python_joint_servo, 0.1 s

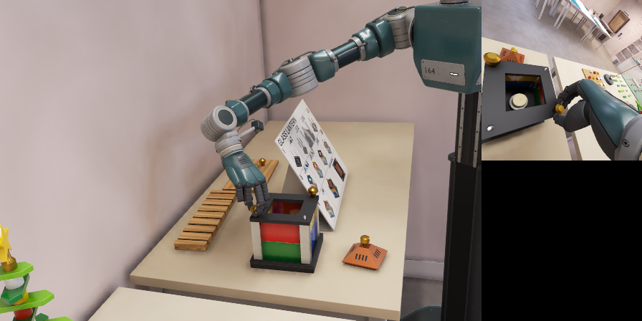R joints 72 18 -74 38 109 -74 -81, 668 -61 160, 0 1 -100, -3 100 1, 17, tips 15 31 124, 24 63 125, 6 62 125, -10 40 62, -21 39 56. Torso joints 817. Base. Camera 1222 891 714, -45 -81 -36, -85 51 -9
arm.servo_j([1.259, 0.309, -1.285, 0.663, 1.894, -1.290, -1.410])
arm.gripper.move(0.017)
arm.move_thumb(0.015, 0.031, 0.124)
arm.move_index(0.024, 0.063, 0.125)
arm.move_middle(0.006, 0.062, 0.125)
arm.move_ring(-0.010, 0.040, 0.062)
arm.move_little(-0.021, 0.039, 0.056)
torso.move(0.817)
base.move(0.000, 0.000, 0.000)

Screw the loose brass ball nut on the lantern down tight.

arm.servo_j([1.250, 0.410, -1.344, 0.864, 1.874, -1.122, -1.149])
arm.gripper.move(0.002)
arm.move_thumb(0.016, 0.052, 0.116)
arm.move_index(0.022, 0.053, 0.121)
arm.move_middle(0.005, 0.052, 0.120)
arm.move_ring(-0.010, 0.040, 0.059)
arm.move_little(-0.021, 0.039, 0.054)
